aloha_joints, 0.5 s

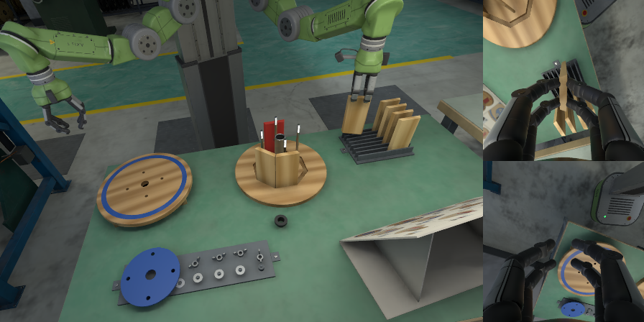R joints 75 -29 83 59 119 149 -52, 175 -557 211, 0 0 -100, -10 99 0, 24, tips 19 -20 147, 18 20 146, -18 20 147, -18 -20 146. L joints 10 -5 59 62 114 155 62, 507 273 203, 0 0 -100, -75 66 0, 6, tips 19 10 146, 18 -12 146, -18 -11 146, -18 11 146. Torso joints 807. Base. Camera 1041 -330 660, -68 25 -68, 42 90 -9
[0.175, -0.089, 1.026, 1.080, 1.981, 2.709, 1.081, 0.04, 0.019, 0.010, 0.146, 0.018, -0.012, 0.146, -0.018, -0.011, 0.146, -0.018, 0.011, 0.146, 1.314, -0.501, 1.443, 1.033, 2.073, 2.604, -0.912, 0.19, 0.019, -0.020, 0.147, 0.018, 0.020, 0.146, -0.018, 0.020, 0.147, -0.018, -0.020, 0.146, 0.807, 0.000, 0.000, 0.000]

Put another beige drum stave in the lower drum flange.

[-0.017, 0.030, 1.009, 0.923, 2.104, 2.571, 0.630, 0.00, 0.018, -0.010, 0.134, 0.018, 0.020, 0.127, -0.018, 0.022, 0.127, -0.018, -0.021, 0.127, 1.315, -0.501, 1.443, 1.033, 2.074, 2.604, -0.913, 0.19, 0.019, -0.020, 0.147, 0.018, 0.020, 0.146, -0.018, 0.020, 0.147, -0.018, -0.021, 0.146, 0.807, 0.000, 0.000, 0.000]
